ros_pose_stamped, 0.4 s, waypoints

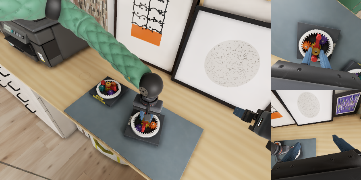R 664 -407 358, 70 25 -67, 28 -96 -6, 110. L 625 -93 83, 0 0 -100, -38 92 0, 26. Camera 294 -309 685, 52 44 -73, 68 -74 3
right_pose: {position: {x: 0.6637, y: -0.4067, z: 0.3578}, orientation: {x: -0.906, y: -0.119, z: -0.397, w: 0.086}}
right_gripper: {position: 0.1100}
left_pose: {position: {x: 0.6253, y: -0.0933, z: 0.0832}, orientation: {x: -0.196, y: 0.981, z: -0.002, w: 0.001}}
left_gripper: {position: 0.0265}

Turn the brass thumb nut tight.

right_pose: {position: {x: 0.6633, y: -0.4068, z: 0.3580}, orientation: {x: -0.906, y: -0.119, z: -0.397, w: 0.086}}
left_pose: {position: {x: 0.6242, y: -0.0927, z: 0.0827}, orientation: {x: 0.183, y: 0.983, z: 0.002, w: 0.001}}
left_gripper: {position: 0.0169}
